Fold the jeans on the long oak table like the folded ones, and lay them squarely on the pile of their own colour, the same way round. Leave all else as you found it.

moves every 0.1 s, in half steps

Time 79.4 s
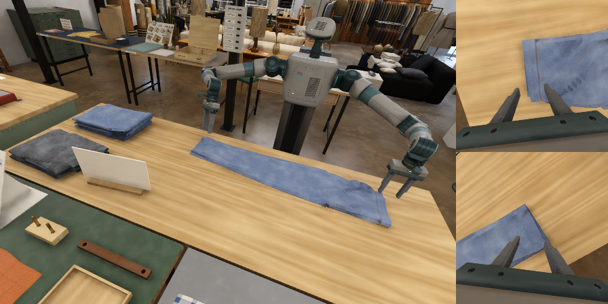C538 R483678529488594468451522584066e482628636 L702681420499600498407500537066e750629492

R501502474524462504500 L487488487e480480482
R500506476524462504500 L485488486500500500500
R498508476522462504500 L487490487
R498510476520462504500 L485492485
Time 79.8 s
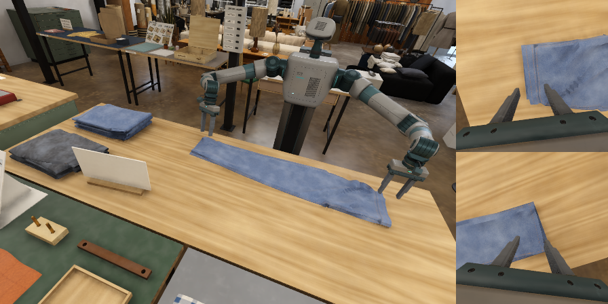C538 R483679525492597478433511573066e482632624 L699679418499600498407500537066e747626490

R498512476520464502500 L485494486
R498516476520464500500 L485494486502500498500
R498516476518464500500 L483496484
R498520476518464500500 L483496484
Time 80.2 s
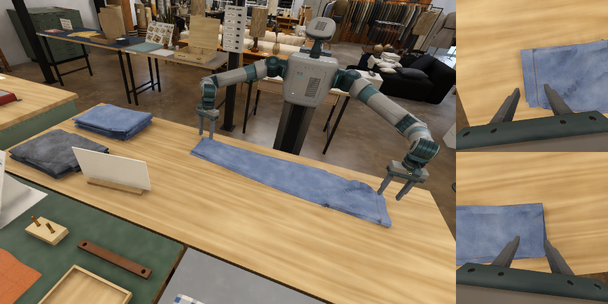C538 R482682521496599488419504558066e484634613 L697679415500600499407500537066e743625487

R498520476516464498500 L483498486
R498518478516466498500 L483496486
R500516480514470497500e512496443 L485498486
R500514484512476499500e506484454 L489496489
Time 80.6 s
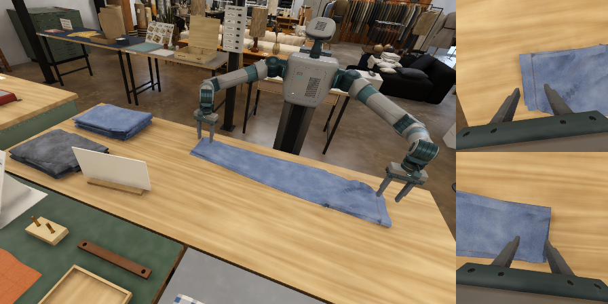C538 R482685517500600497409501542066e486635603 L694679412500600500407500537066e739624485

R499510488508482499500e503482466 L493498493
L496498498500500500500
R500502498
R500498500500498500500
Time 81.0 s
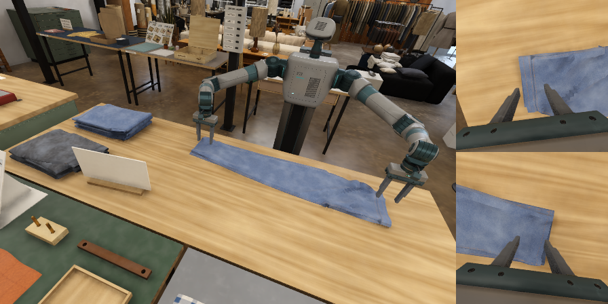C538 R482687515500600500407500537066e486632600 L693679412500600500407500537066e737624484

hold
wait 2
R502506502
R502512502
R502524502
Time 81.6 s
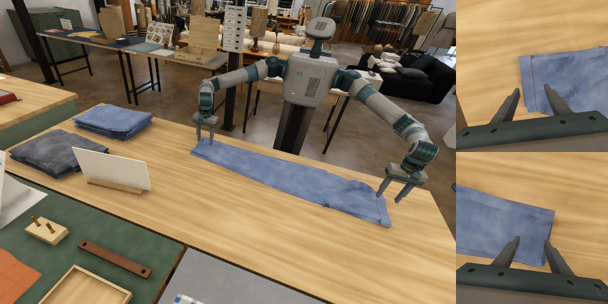C538 R482688515500600500407500536066e486633599 L693679412500600500407500537066e737624484

R502530502
R502534502
R502534502
R502532502
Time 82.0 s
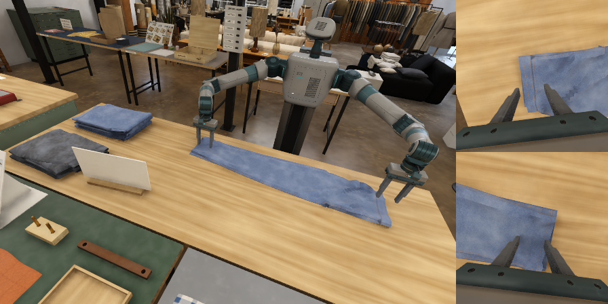C538 R482694515500600500407500536066e486635600 L693679412500600500407500537066e737624484

R502524502
R502514502
R502506502500500502500
hold
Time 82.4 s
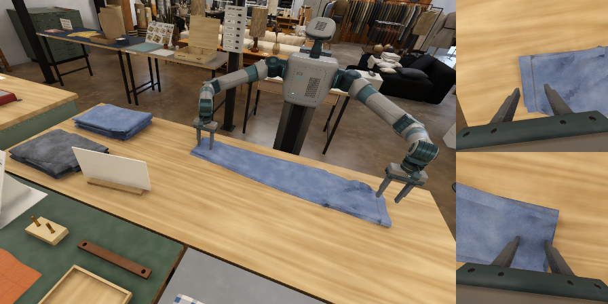C538 R482696515500600500407500536066e487636600 L693679412500600500407500537066e737624484

hold
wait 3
R500500502
R500502502
R500504502
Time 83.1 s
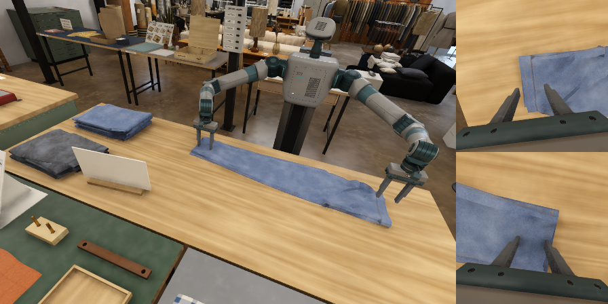C538 R482697515500600500407500536066e487636600 L693679412500600500407500537066e737624484

R502504502
hold
R502504502
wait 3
R504504500500500500490
R508504499500500500490
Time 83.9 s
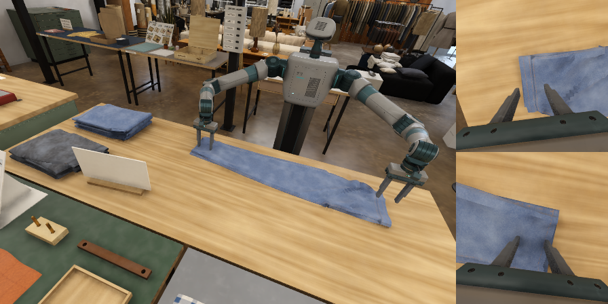C538 R482697515499600500407499536064e487636600 L693679412500600500407500537066e737624484

R512506497500500500490
R514506497500500500490
R517504496500500498490
R517506496500500498490
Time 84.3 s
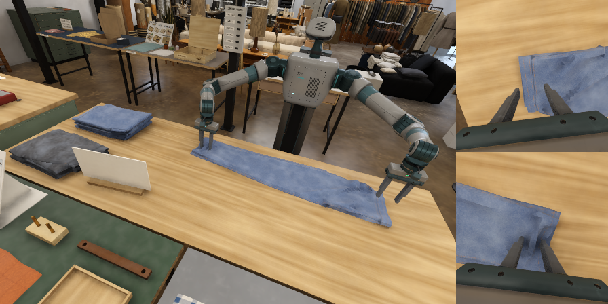C538 R483697515499600500407499536045e487637600 L693679412500600500407500537066e737624484

R518506496500500498490
R517506496500500500490
R518506496500500500490
R516504498500500500490
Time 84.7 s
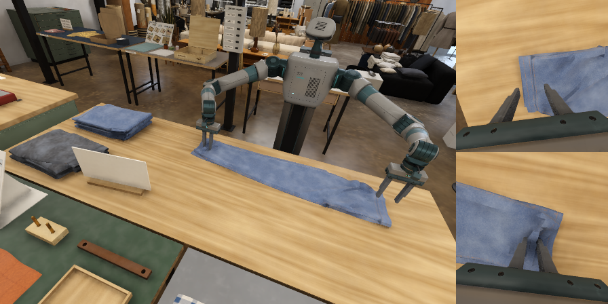C538 R486697514499600500407499537025e487637599 L693679412500600500407500537066e737624484

R516506498500500498490
R510506499500500498491
R508506501500500498492
R504504500500500500494
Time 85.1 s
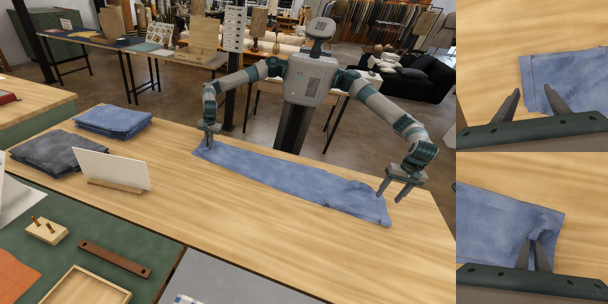C538 R487697513499600500407499537012e488637598 L693679412500600500407500537066e737624484

R504504500500500500494
R504504502500500500495
hold
hold
hold
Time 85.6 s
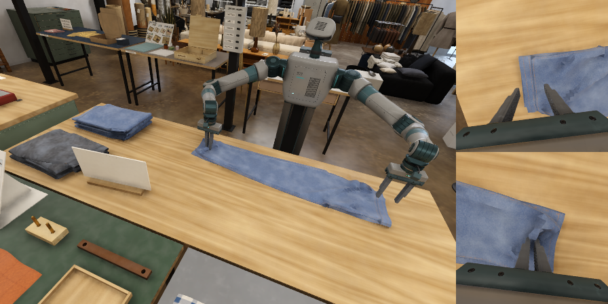C538 R487697513499600500407499537011e488637598 L693679412500600500407500537066e737624484

R504504502500500498500
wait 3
R502494500
R504490500500498498500
R506478501
R508468499
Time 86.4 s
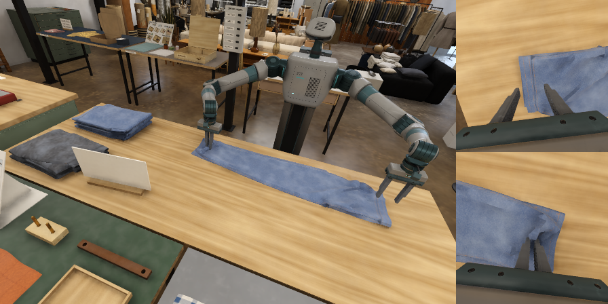C538 R488696513500600500407500536010e488637598 L693679412500600500407500537066e737624484

R508456499
R510450499
R512448497500500498500
R517448496e498474484 L500498502
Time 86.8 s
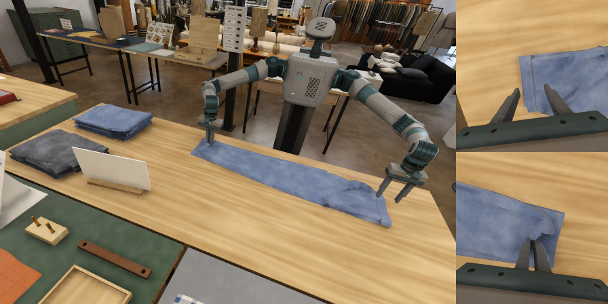C538 R489689512500600500407500536010e487634597 L693679412500600500407500537066e737624484

R517450496e496466483
R517456496e495466487
R514464497e497474488
R512472497e499480488
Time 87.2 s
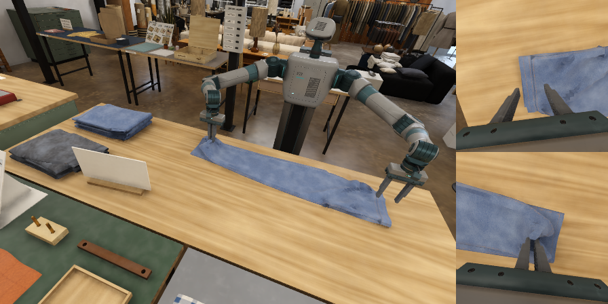C538 R492681511501600500407501536010e486629595 L693679412500600500407500537066e737624484

R508482499e501488488
Re501492492
hold
hold
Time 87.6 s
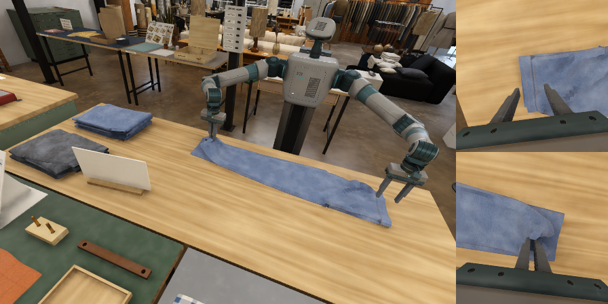C538 R493680511501600500407501536010e486627595 L693679412500600500407500537066e737624484

hold
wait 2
R508490501500500502500
R516478498500502504500
R529464491499502506500e504480476
